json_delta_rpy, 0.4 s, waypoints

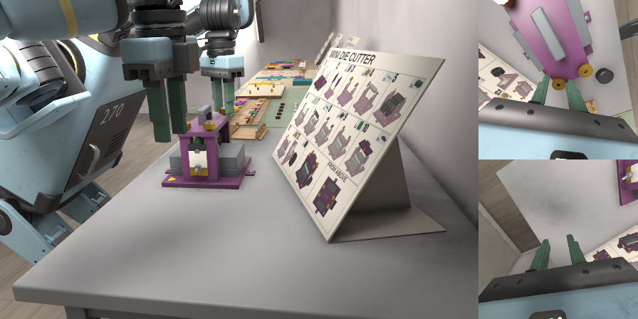R 370 -355 188, 0 0 -100, 20 98 0, 34. L 361 24 141, 0 0 -100, -74 67 0, 34. Base. Camera 552 -825 311, -18 93 -33, 98 17 -4

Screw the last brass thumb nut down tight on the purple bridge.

{"right": {"position": {"x": 0.1, "y": 0.2, "z": 0.1}}, "left": {"position": {"x": 0.1, "y": 0.3, "z": 0.1}, "rotation": {"roll": 0.0, "pitch": 0.0, "yaw": -3.6}, "grip": 0.11}}
